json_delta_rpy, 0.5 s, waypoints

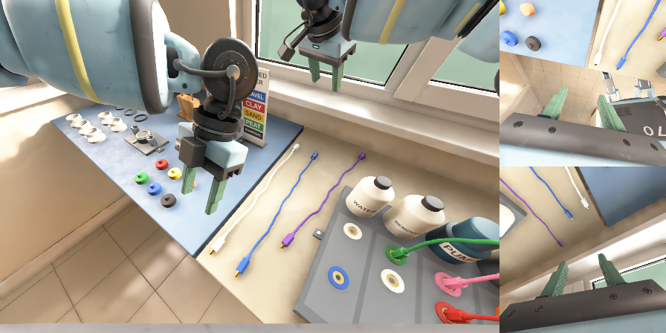R 678 -195 266, 27 -41 -87, 84 55 0, 56. L 390 93 172, -38 30 -88, -62 -79 0, 56. Base. Head 0 48. Camera 226 0 436, 67 0 -74, 0 -100 0

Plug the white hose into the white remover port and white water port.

{"right": {"position": {"x": 27.3, "y": 24.6, "z": -139.8}, "rotation": {"roll": -11.5, "pitch": -7.4, "yaw": 19.0}}, "left": {"position": {"x": -25.1, "y": -12.1, "z": -75.3}, "rotation": {"roll": 8.0, "pitch": 10.8, "yaw": 0.4}}, "base": {"forward": -0.2, "left": 0.2, "turn_left": 0.0}, "head": {"pan": 0.0, "tilt": -0.1}}
